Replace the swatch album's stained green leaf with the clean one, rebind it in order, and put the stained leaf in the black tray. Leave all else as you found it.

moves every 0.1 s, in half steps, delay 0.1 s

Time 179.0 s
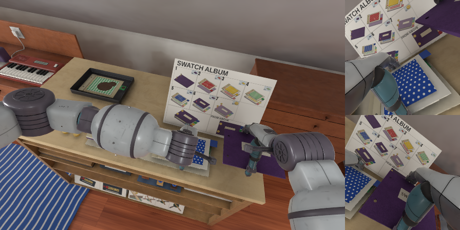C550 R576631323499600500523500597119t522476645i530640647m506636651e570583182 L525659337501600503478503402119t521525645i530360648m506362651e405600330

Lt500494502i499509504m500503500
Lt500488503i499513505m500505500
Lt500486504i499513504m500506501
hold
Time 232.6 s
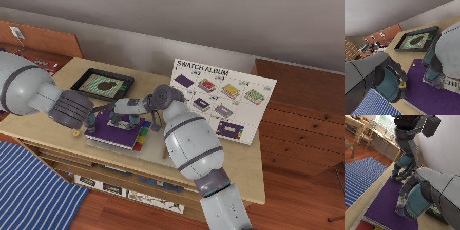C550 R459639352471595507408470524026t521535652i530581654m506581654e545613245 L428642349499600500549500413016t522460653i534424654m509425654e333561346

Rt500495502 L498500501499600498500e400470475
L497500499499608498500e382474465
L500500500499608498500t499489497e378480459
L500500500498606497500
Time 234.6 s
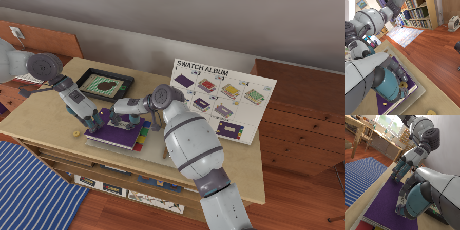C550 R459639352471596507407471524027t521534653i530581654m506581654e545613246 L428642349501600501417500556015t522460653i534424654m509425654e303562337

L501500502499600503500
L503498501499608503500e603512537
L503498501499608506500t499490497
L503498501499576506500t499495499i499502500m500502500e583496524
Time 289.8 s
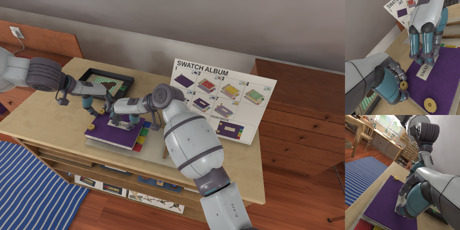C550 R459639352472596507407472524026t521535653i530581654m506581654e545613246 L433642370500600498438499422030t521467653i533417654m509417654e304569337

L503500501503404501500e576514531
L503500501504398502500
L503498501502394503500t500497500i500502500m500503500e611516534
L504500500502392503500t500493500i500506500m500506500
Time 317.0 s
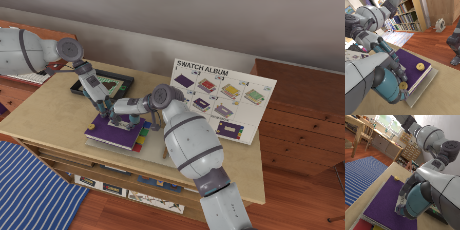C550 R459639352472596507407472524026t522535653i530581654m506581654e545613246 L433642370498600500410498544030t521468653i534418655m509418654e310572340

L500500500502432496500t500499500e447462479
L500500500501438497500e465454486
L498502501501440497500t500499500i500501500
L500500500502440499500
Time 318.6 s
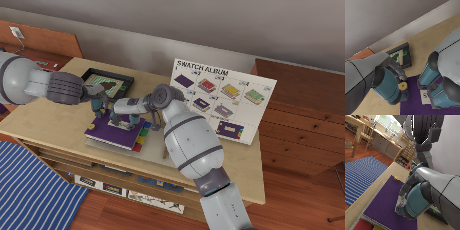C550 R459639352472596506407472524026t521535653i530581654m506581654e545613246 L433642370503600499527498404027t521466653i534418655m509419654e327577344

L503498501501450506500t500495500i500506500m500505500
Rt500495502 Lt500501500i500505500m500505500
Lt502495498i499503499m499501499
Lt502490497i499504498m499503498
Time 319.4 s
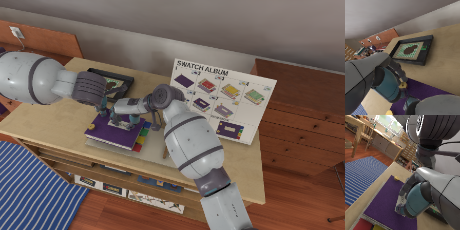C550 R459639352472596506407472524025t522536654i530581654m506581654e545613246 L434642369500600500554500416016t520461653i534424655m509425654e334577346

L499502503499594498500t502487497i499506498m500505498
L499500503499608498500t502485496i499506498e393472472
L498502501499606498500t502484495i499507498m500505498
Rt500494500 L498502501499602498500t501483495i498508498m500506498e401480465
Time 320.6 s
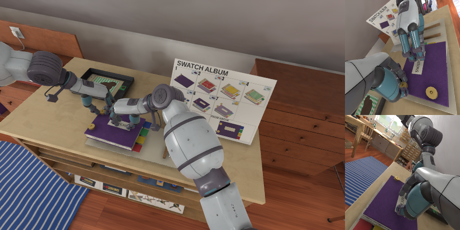C550 R459639352472596506407472524026t521535653i530581654m506581654e545613246 L433642370499600500404499471014t522459653i534424655m509425654e301564336

Rt500495501 L502502499497558499500e517506508
Rt500495502 L503502501497560499500
L503502501500560500500
L502502499500568500500e545524519
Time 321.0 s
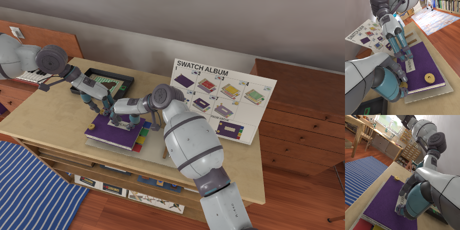C550 R459639352473596507407472524026t521535653i530581654m506581654e545613246 L433642370500600500401500515014t521460653i533425655m509426654e306568338

Rt500495501 L502502499498580501500
L503502501498588504500
L503502501499598503500e600512532
L503502501499606503500t500484495
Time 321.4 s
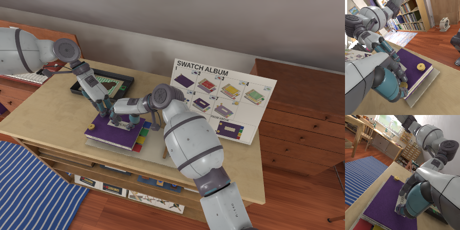C550 R459639352473596506407472524026t522535653i530581654m506581654e545613246 L433642370501600500428500569014t521460653i533425655m509426654e321572343

Rt499495501 L503500501500608504500e615500525
L503500501500598504500t500489497i499506498m500504498
L503500501500558504500t500497499i500502499m500501499
Rt499494501 L500500500500508504500t500501500i500499500m500499500e517492504
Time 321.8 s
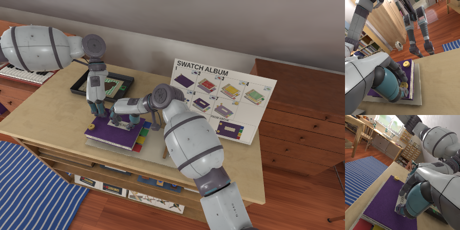C550 R459639352473596506407472524025t522536653i530581654m506581654e545613246 L433642370502600500493500600015t522460653i534425655m509426654e340573347

L498500501500452504500
L498502501502410503500i500499500m500498500e419498487
L498502501501394502500t500500499i500499500
L498500501499392498500t501502500i500496500m500496500e390494472
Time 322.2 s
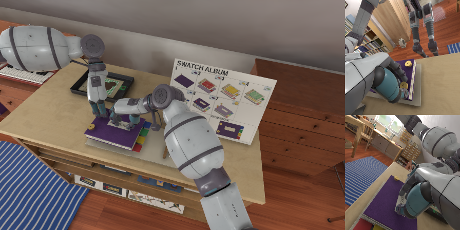C550 R459639352472596506407472524026t522535653i530581654m506581654e545613246 L434642370499600501452499588019t520463653i534423655m509424654e326572345

Rt499494501 L497502499501400497500t502505500i500493500m500494501
L498500501502406496500t502505500i500494500e407480468
L498500501502418496500t500503500i500497500m500496500
L498500501501430497500t499500500e447470479
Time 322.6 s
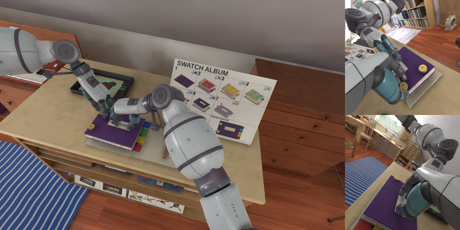C550 R459639352472596506407472524026t521535653i530581654m506581654e545613246 L433642370498600500406498533030t522468653i534417655m509418655e308568339

L498502501501438497500t499499500
L499502503501440497500t500499500
L498502501502440499500i500501500
L500502500502442499500e483488492
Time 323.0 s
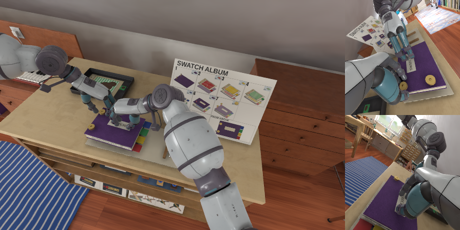C550 R459639352472596506407472524026t521535653i530581654m506581654e545613246 L433642370499600499401499486030t521467653i534417655m509417654e302562336

L500502500503444498500e486524492
L501502502503442501500e490550495
L499502503503434501500
L500500504503430501500
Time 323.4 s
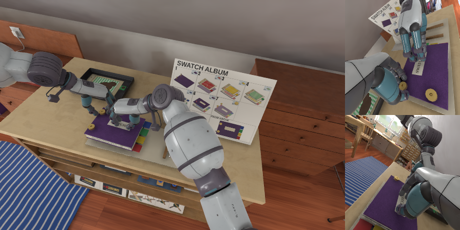C550 R459639352472596506407472524026t521535653i530581654m506581654e545613246 L433642369499600498416499445030t521467653i534418655m509417654e300568336

Rt499494500 L502500503503424501500i500499500
L504500502503416501500
L501500502504408502500
Rt499494501 L501500502504400502500e591518533
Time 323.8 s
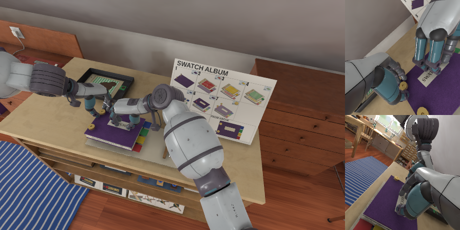C550 R459640352473596506407472524026t521535652i530581654m506581654e545613246 L433642370501600498462499407030t521467653i534417655m509417654e309573339

L504500502504394502500t500498500i500502500m500501500
L504500502502392503500t500495500i500506500m500505500e616524531
L503500501500398504500t500492500i500509500m500508500e610514526
Rt499495502 L501498502501436506500t500496500i500506500m500506500
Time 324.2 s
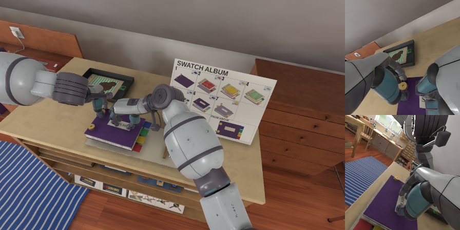C550 R459640352472596506407472524026t521535652i530581654m506581654e545613246 L433642370503600499539498408024t521464653i534420655m509420654e331578345

Lt500501500i500506500m500505500
L499500503502496503500t501496499i499502499m500501499
L499500503t501489497i499504498m500503498
Lt502482495i499506497m500505497
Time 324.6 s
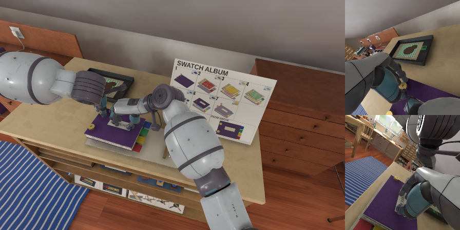C550 R459639352472596506407472524026t521535653i530581654m506581654e545613246 L433642370501600500556500417019t521464654i534425655m509424654e335578346

Rt500495501 Lt501484496i499505498
L499500503500508500500t502483495i499507498m500506498e496486500
L499502503500546500500e456476494
L499502503500586500500
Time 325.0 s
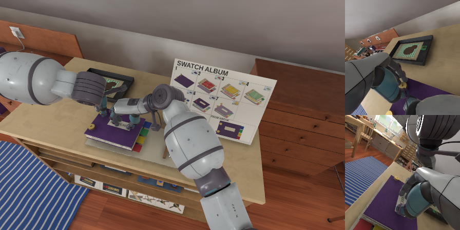C550 R459639352472596506407472524025t521535653i530581654m506581654e545613246 L434642370500600500550500413016t521461653i534425654m509424654e331576345

L497502502500604500500m499506498e393472475
Rt499494501 L497502502499608498500
L499502503499604498500e398484465
Rt500494501 L499504503498598497500
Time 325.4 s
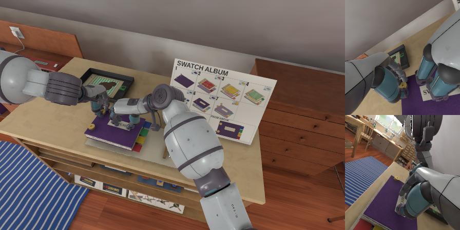C550 R459639352472596507407472524026t521535653i530581654m506581654e545613246 L433642369499600500476500403016t522461653i534425654m509424654e311571340

L499502503498588497500e433486471
L499504503498576497500e455472481
L499504503498570497500
L499504503498566497500e483480492
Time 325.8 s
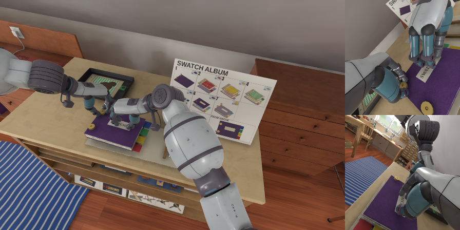C550 R459639352472596507407472524026t521535653i530581654m506581654e545613246 L433642369499600500423499436016t522461653i534425654m508424654e301566336

L499504503498562497500t500485496
L499502503497560499500
L499504503497560499500
L501504502497562499500e517510508
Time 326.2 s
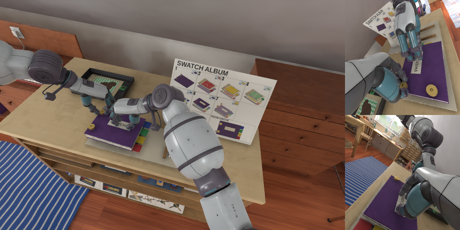C550 R459639352472596507407472524026t521535653i530581654m506581654e545613246 L433642370499600500403499477016t522461653i534425655m508424654e301565336

L501502502499562498500
L501502502499564498500e533520515
L501504502498570501500
L503502501498580501500
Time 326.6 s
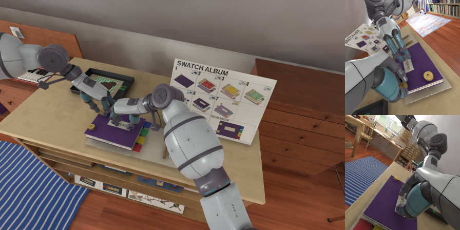C550 R459639352473596507407472524026t521535653i530581654m506581654e545613246 L433642370500600501403500525016t522461653i534425655m508425654e308569339

L503502501498590501500e579524528
L503504501498598501500
L503502501499606503500e612508532
L503502501498610504500t498486496
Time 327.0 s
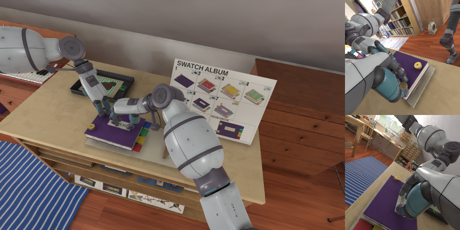C550 R459639352473596506407472524026t522535653i530581654m506581654e545613246 L433642370501600501441500581014t523460653i534425654m508426654e326573345

L503502501499602506500t498490497i499505499m500503499e609494519
L502504499500562504500t499497499i500502499m500501499
L502502499499514503500t500501500i500499500m500499500
L500504500499458503500t500501500e469502496
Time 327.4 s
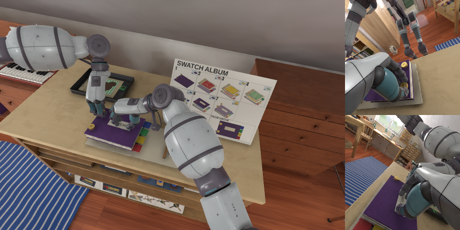C550 R459639352472596506407472524025t522536653i530581654m506581654e545613246 L433642370501600500494500600014t523460653i534425654m508426653e340573347

L500504500499420503500t500501500i500499500m500498501
L500502500500426500500i500499500m500498500e425502486
L500502500499450498500t501502500i500497500m500496500
L500502500499462498500t500505500i499492500m500493500
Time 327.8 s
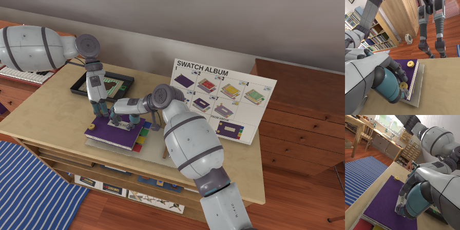C550 R459639352473596506407472524026t521535653i530581654m506581654e545613246 L433642370499600500450499586020t523463653i534424654m508423654e327573345

L501502502501464497500t499505500i499494500m501494501e458496489
L501502502501464497500
L498500501501460497500t499501500
L498502501499440498500t499499500e442488482
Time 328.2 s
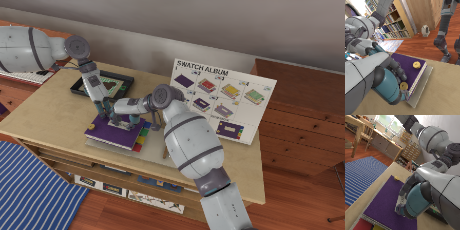C550 R459639352472596507407472524026t521535653i530581654m506581654e545613246 L433642370499600500428499569031t522468653i533417654m509417654e319572343

L498502501502420499500
L500500500501420497500
L499498498501432497500e450472480
L498500501501438497500
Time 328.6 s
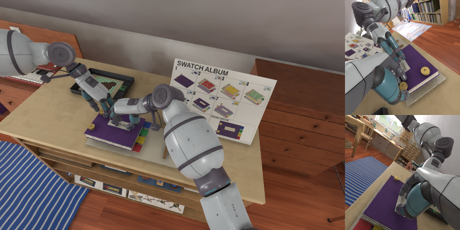C550 R459639352472596507407472524026t521535653i530581654m506581654e545613246 L433642370499600499402499521030t521467653i533417654m509417655e306567338

Rt500494500 L501502502502440499500
L500504500502442499500
L500500500502442499500e483488492
L500500500502444499500e483520492
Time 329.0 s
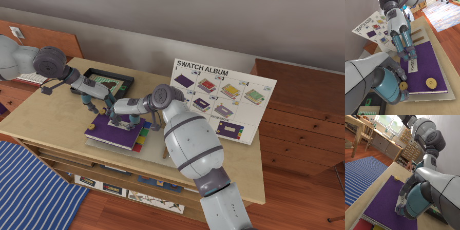C550 R459640352472596506407472524026t521535652i530581654m506581654e545613246 L433642370499600499403499477030t521467653i533417654m509417655e301562336

L502502499502442499500e489552493
Rt500494502 L501502502503436501500
Rt500495502 L499502503503430501500
L503500501504424500500
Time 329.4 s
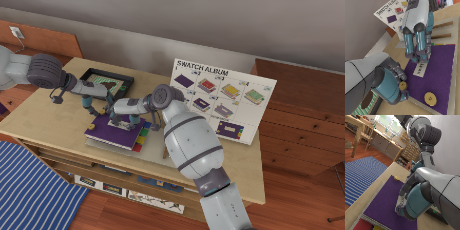C550 R459640352472596507407472524027t521534653i530581654m506581654e545613246 L433642370500600498424499435030t521467653i533417654m509417654e301570336

L503500501503416501500
L501500502503410501500e569520528
Rt500495501 L501502502502402503500
L503500501502394503500t500499500i500501500m500501500e609520536
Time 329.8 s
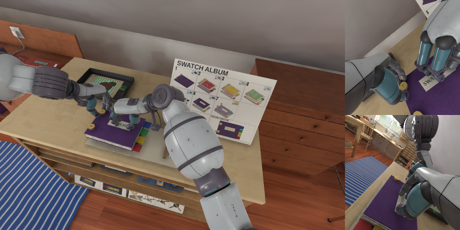C550 R459639352472596506407472524026t521535653i530581654m506581654e545613246 L433642370502600499478499402030t521467653i533417654m509417655e313575341

L506500501502392503500t500495500i500504500m500505500e617520533
L503500501501398506500t500492500i500508500m500508500e613514526
L502502499501434506500t500495500m500505500e579502517
L503498501501474506500t500501500m500505500
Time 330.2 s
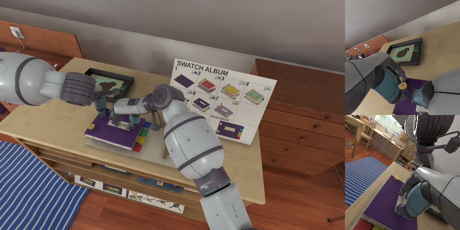C550 R459640352472596506407472524026t522535653i530581654m506581654e545613246 L434642370502600500551499414020t521463654i533423655m509423655e333578346

Lt501497499i500501500m500501499
Lt502490498i500503499m500504498
Lt502483496i499505498m499506497
L499502503500500500500t502482495i499507498m499507498
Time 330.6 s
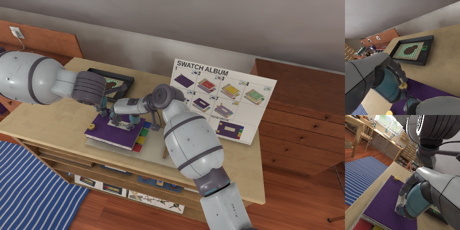C550 R459639352473596506407472524026t522535653i530581654m506581654e545613246 L433642369500600500556500417018t521462653i534424655m509424654e335577346

L499502503t501483495i499508498m499508497
L499502503500506500500
L499504503500542500500m500507497
Rt499495502 L499504503498582501500e418474485
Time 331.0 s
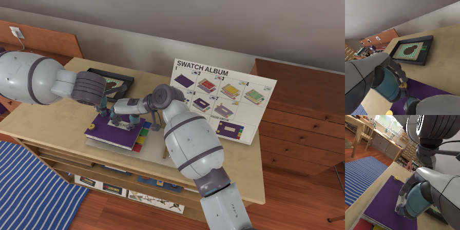C550 R459640352472596507407472524026t521535653i530581654m506581654e545613246 L434642369500600500551500414015t521461653i534425655m508425654e331577345

L497504502500604500500
L498504504499606498500e391476469
L498504504499580498500
L499506503500550496500
